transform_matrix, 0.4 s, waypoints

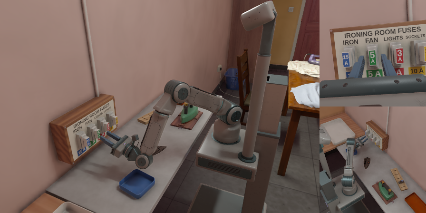R 555 448 195, 94 0 35, 0 -100 0, 38. Base. Camera -116 1206 816, 40 -81 -43, -90 -43 -2
matrix: -0.346 -0.005 0.938 0.555 0.001 -1.000 -0.005 0.448 0.938 -0.001 0.346 0.195; gripper: 0.038
base: 0.000 0.000 0.000

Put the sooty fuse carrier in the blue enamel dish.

matrix: 0.012 -0.040 0.999 0.559 -0.002 -0.999 -0.040 0.294 1.000 -0.002 -0.012 0.165
